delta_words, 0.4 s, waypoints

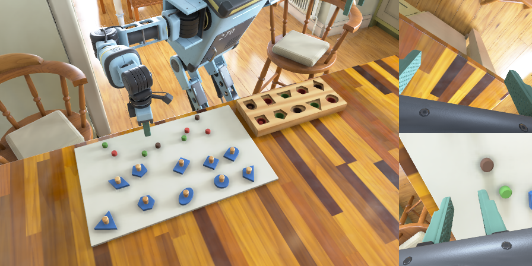R -180 780 724, 0 100 0, 26 0 -96, 33. L 629 607 1238, 0 100 0, 73 0 69, 110. Base. Camera 853, 0 74 67, 100 0 0

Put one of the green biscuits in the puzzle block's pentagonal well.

R left 141 down 8 near 27 cw 3 L right 0
